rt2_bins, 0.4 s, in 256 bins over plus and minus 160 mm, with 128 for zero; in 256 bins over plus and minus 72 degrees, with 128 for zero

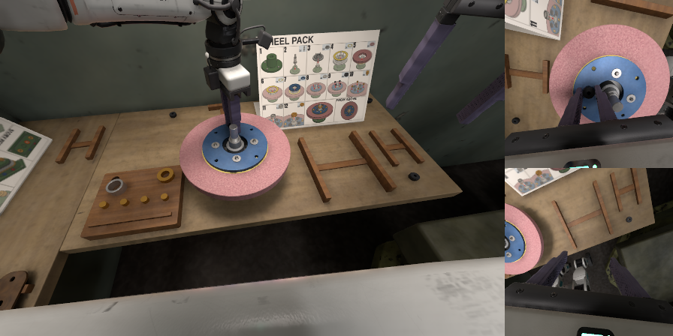R 370 -320 301, 0 0 -100, -45 -89 0, 96. L 534 9 148, 0 0 -100, -92 -39 0, 28. Base. Head -5 54. Camera 143 -7 481, 58 -6 -81, -9 -100 0

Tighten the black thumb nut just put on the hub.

0 128 128 128 128 128 128 63 128 128 128 128 128 107 215 128 128 128 128 128
